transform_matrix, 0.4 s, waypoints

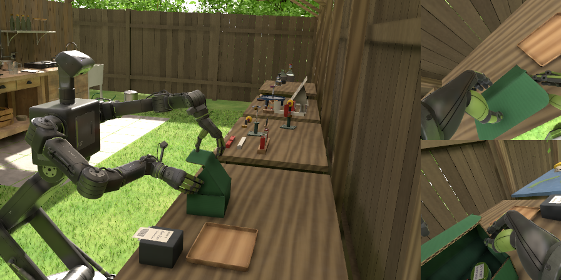R 615 -69 935, 82 39 -42, 51 -83 22, 2, tips 15 37 125, 22 56 127, 4 52 124, -12 52 121, -28 49 109. L 621 46 1030, -18 1 -98, -98 3 18, 70, tips 15 -4 124, 21 -89 126, 4 -89 126, -12 -89 122, -28 -91 108. Base. Camera 962 -1571 1514, -19 95 -25, 98 21 5
right matrix: 0.266 0.512 0.817 0.615 0.395 -0.831 0.392 -0.069 0.879 0.219 -0.424 0.935; gripper: 0.002; thumb: 0.015 0.037 0.125; index: 0.022 0.056 0.127; middle: 0.004 0.052 0.124; ring: -0.012 0.052 0.121; little: -0.028 0.049 0.109
left matrix: -0.031 -0.983 -0.182 0.621 -1.000 0.030 0.007 0.046 -0.001 0.182 -0.983 1.030; gripper: 0.070; thumb: 0.015 -0.004 0.124; index: 0.021 -0.089 0.126; middle: 0.004 -0.089 0.126; ring: -0.012 -0.089 0.122; little: -0.028 -0.091 0.108
base: 0.000 0.000 0.000

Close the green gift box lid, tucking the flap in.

right matrix: 0.275 0.523 0.807 0.616 0.406 -0.824 0.396 -0.068 0.871 0.219 -0.439 0.930; gripper: 0.000; thumb: 0.014 0.048 0.121; index: 0.020 0.041 0.121; ring: -0.012 0.053 0.121
left matrix: 0.014 -0.984 -0.180 0.617 -1.000 -0.014 -0.003 0.046 0.001 0.180 -0.984 1.022; gripper: 0.071; index: 0.021 -0.090 0.125; little: -0.028 -0.091 0.109
